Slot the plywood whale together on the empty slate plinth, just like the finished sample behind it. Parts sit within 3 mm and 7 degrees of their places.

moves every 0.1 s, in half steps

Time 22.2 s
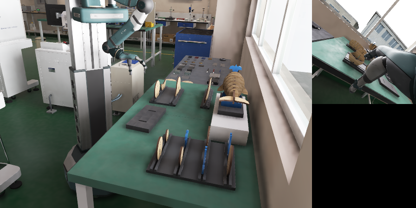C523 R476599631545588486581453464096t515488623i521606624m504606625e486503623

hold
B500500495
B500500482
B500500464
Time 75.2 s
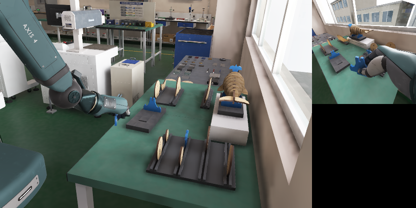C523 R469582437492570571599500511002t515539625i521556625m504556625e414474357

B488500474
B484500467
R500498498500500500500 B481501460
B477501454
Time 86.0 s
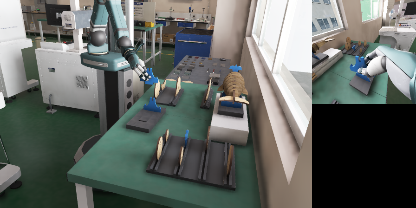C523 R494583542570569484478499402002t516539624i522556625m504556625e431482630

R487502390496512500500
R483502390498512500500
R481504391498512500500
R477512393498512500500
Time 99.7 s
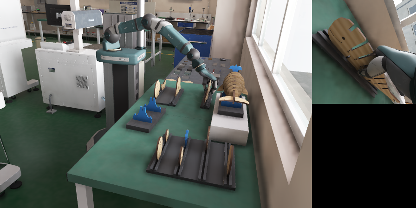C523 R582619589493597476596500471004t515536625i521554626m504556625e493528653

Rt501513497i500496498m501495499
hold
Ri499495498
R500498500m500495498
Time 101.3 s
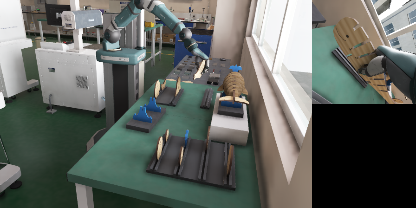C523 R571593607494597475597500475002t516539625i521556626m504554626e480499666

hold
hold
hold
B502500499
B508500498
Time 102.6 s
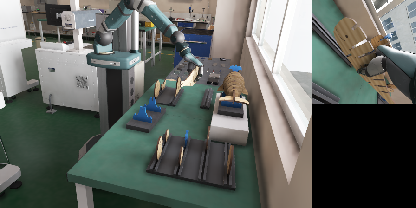C523 R555593568492597476595500469002t516538625i521556626m504554625e467499629

B571500483
B573500482
B573500480
B572500480
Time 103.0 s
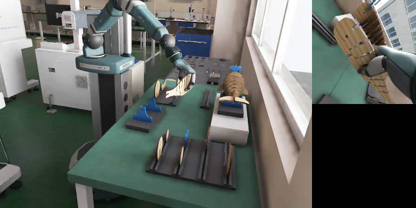C523 R536593529490597477593500463001t516538625i521556626m504554625e454499599

R498498500 B569500480
B565500480
B559500481
R500498502 B553500483
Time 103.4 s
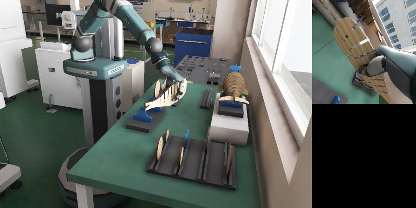C523 R519593497489597477591500458001t516538625i521556626m504554625e441499572

B545500486
B537500488
Rt499510497 B527501491
B518501494
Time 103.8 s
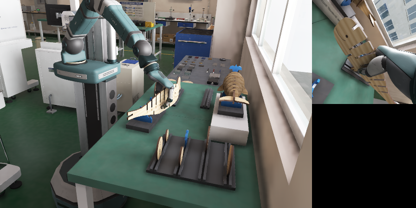C523 R508593479489597478589500455001t516538625i521556626m504554625e432499556

hold
hold
hold
hold
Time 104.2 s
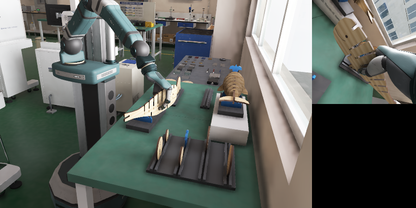C523 R507593477488597477589500455002t515538625i521556626m504554625e431499554

hold
hold
hold
R496500522500498500500 B500500500
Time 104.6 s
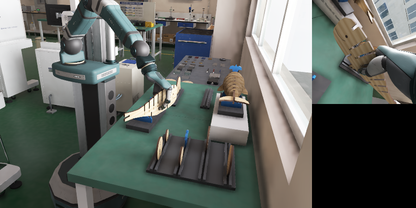C523 R507593477488597477589500455002t515538625i521556626m504554625e431499554

R491500547500494500500
R484498577498490502500
R478498596498486502500
R473498608498486502500
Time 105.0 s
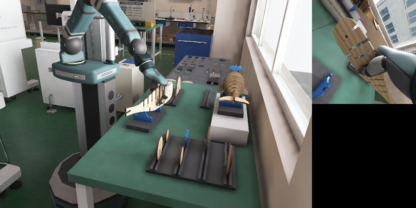C523 R504593491489596475592500461002t515538625i521556626m504554625e427491561

R471500610498484502500
R467500607498484504500
R465502601500486504500
R472512578500490502500
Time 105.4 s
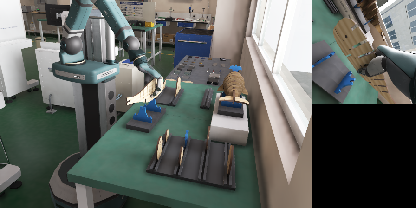C523 R497593512491596472596501471002t515538625i521556626m504554625e421483572

R483522550500494502500
R494520523
R499510508
R500502502500500500500
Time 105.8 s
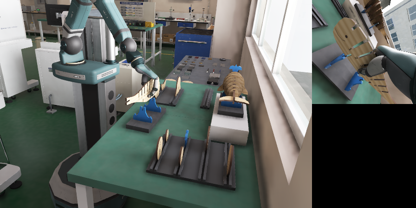C523 R494596518491596472596501474002t515538625i521556626m504554625e420482574

hold
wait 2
R500498500
hold
hold
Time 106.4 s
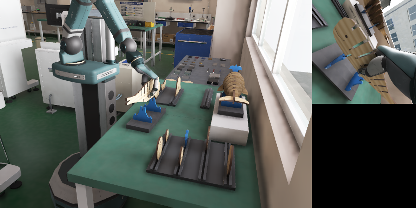C523 R494596519491596472597501474002t515538625i521556626m504554625e420482574

R502500498503500506500
R504504498507500511500
R502516498507500509500
R500526500
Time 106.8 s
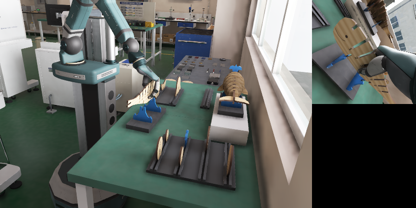C523 R495599518486596476596507474002t515538625i521556626m504554625e422483573

R498534500
R500536500
R500532500
R500524502
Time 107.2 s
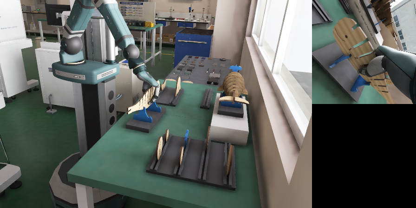C523 R495605518486596476596507474002t515538625i521555626m504554625e425486570

R498514502
R498508500
R500502500
hold
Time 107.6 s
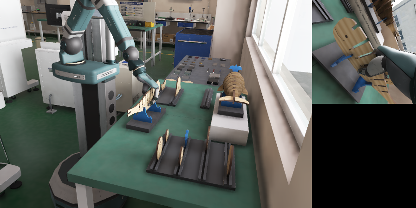C523 R495607518486596476596507474002t515538625i521555626m504554625e427487569

hold
hold
R498502500498500498500
R498504500
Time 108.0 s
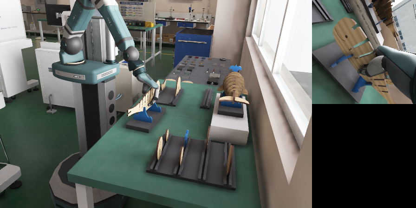C523 R495607518487596475596506474002t515538625i521555626m504554625e427487569

R498508500
R500512500
R500510500
R500504500
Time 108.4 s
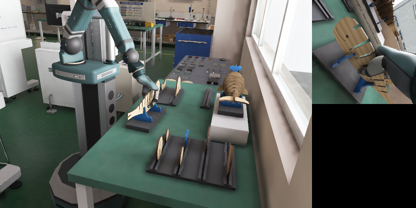C523 R495609518487596475596506474002t515538625i521555626m504554625e428488569

hold
hold
R500500500t499505499i500497499m500497499
Rt500501500i500499500m500499500
Rt500498500i500502500m500502500
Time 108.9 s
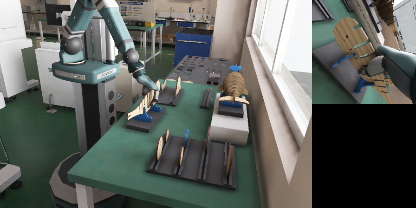C523 R495609518487596475596506474003t515537626i521556626m503554626e428488569

Rt500496500i500504500m500505500
Rt500491499i500509499m500509499
Rt500493499
Rt500496499i500504500
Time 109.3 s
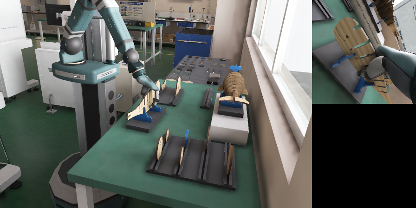C523 R495609518487596475596506474018t515530625i521564625m503562625e428488569

hold
R500492500t500501500i500499500
R500480500
R500462502
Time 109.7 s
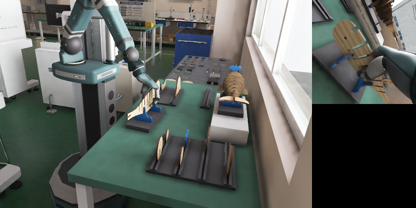C523 R495607518487596475596506474018t515530624i521563625m503563625e427487569

R500446502
R500434500
R498428500
R498434500
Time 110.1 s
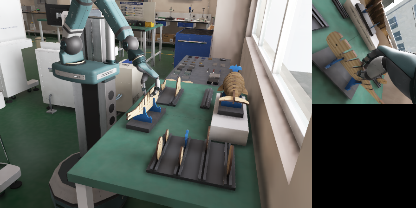C523 R495593519488596475596506474018t515531625i521563625m503563625e420482574

R500450500
R500470500
R500486500
hold
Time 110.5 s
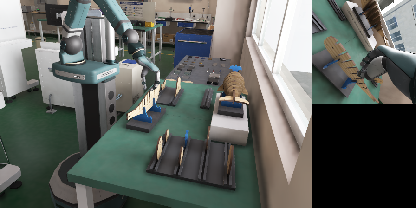C523 R495588519487596475596506474018t515531625i521563625m503563625e417480577

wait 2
Rt500499500i500502501m501499500
Rt500490502i500512503m501493496
Rt499475502i497527502m502480476
Rt500464499i495535498m502482462
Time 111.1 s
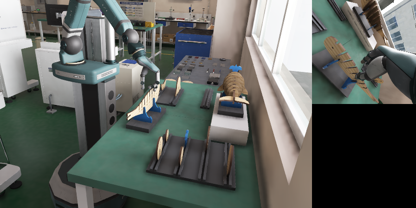C523 R495588519487596475596506474035t515515627i519582628m505549611e417480577

Rt500467497i495530496m502491460
Rm501497475
Rt500490498
Rm500499494
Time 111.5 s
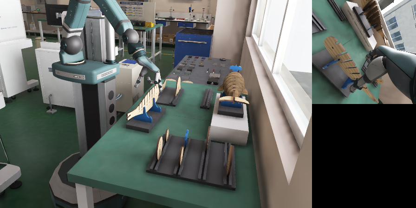C523 R495588519487596475596506474071t515488623i515605624m506542578e417480577

Rm500501496
R505498490t500512501i499484501
R515496473498500500500t500513501i500489501
R527496451496500500500t500515501i500486501
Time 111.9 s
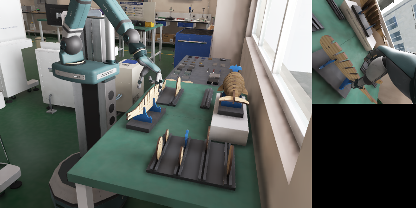C523 R497587515487596474596506474054t515499624i515593625m506544574e418480576

R540496428492500497500t500512500i500488500
R547498412490502497500t500513500i500487500
R548500404490502497500t500513500i500489500
R544500402490502497500t500512500i500488500
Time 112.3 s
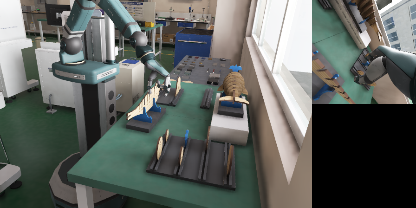C523 R506587497488594469596503473032t515514625i515579625m506544574e425487567

R543500400490500497500t500510500i500488500
R538510401490500497500t500509500i500488500
R536526403490500497500t500509500i500494500
R529550419490500497500t500510500i500494500
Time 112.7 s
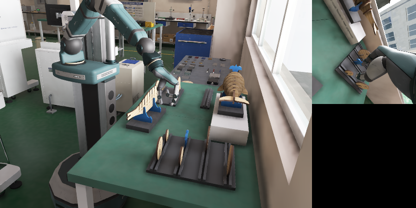C523 R514590477489593464596501472015t515525625i515567626m506544574e433499556

R518576444492500497500t500501499i500496499
R509582471t501505498i501491498m500500497
R501570488t500501500i500498500m499500500
R500546498t500505499i500496499m500500499
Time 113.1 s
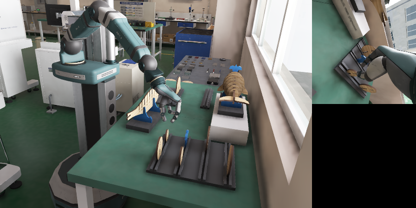C523 R516605471489592462596499472008t515529624i516561625m506544573e438510549

R500522500t500506499i500496499m500500497
R500506502t500499500i500501500m500500501
Rt500501500i500498500m500500501
Rt500497501i500503501m500500503
Rt500503500i500498500m500500499
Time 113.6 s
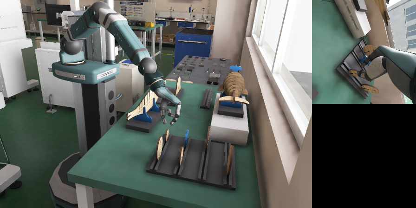C523 R516607471490592461596499472005t515532623i516559624m506543573e439511549

Rt500499501i499504501m500500501
hold
hold
R498512498
R498526496
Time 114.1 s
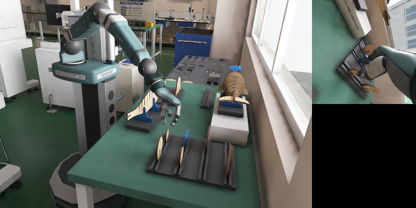C523 R516608471490592461596499472008t515531624i515563625m506544574e439512548

R499538492
R499540492500502500500
R499536492
R497532494
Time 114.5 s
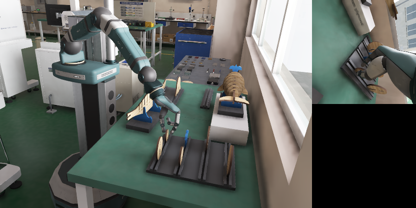C523 R516616469489592462596499471008t515531624i515563625m506544574e440517546

R498520496
hold
R500500500
Rt500505500i501495500
hold
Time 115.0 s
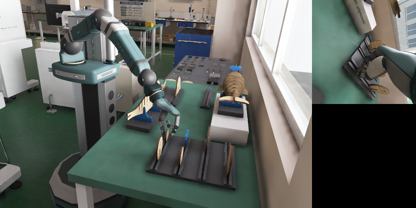C523 R516618469489592461596499471007t515531624i515562626m506544574e441518545

Rt500505500i501494500
Rt500505500i500495500
Rt500504500i500495500
Rt500505500i501494500
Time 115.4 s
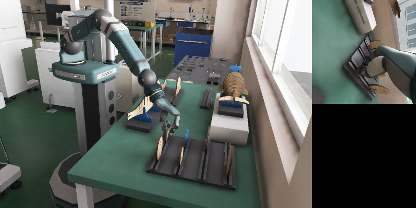C523 R516618469489592461596499471000t515537625i516556626m506544574e441518545

Rt500502499i501497499
Rt500506497i501493497m500500498
Rt501507497m500500497
Rt501508498i501492498m500500497
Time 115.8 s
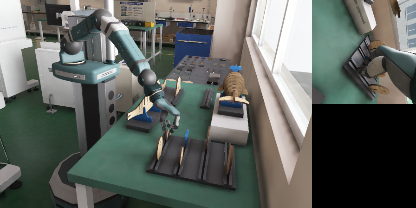C523 R516618469489592461596499471000t515537624i516554625m506544573e441518545

R500498500m500500497
R500486500m500500497
R500470500i501492497m500500497
R500444502
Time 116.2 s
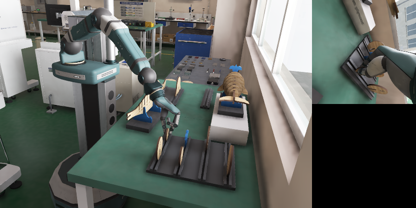C523 R516616469489592461596499471000t515538625i516554626m506544569e440517546

R500422502m500500497
R500402504
R503396512500498500500
R512408537500494500500m500501498
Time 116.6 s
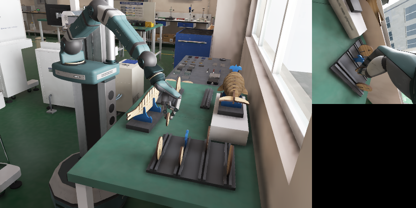C523 R516597470490592461596499471000t515538625i516554626m506544566e437507550

R523430567500490502500
R529460589500486502500
R530482602500484502500
R527496605502484502500
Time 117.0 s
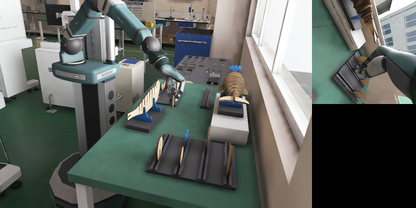C523 R521587484492591460598499479000t515538625i516554626m506545565e435498560

R525498603502484500500
R519500584500486500500
R512500564500490500500
R506500535
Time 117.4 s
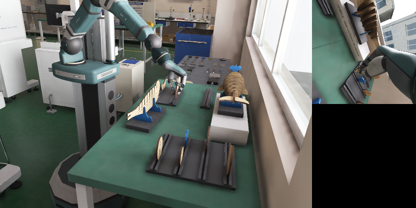C523 R525587503496591459599499490000t515538625i516554626m506545565e434493567

R504500517
hold
hold
hold
hold
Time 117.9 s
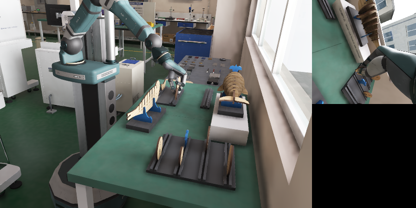C523 R526587506497592460600499491000t515538625i516554626m506545565e434493568

B503500501
B507500502
B513500504
B519500505
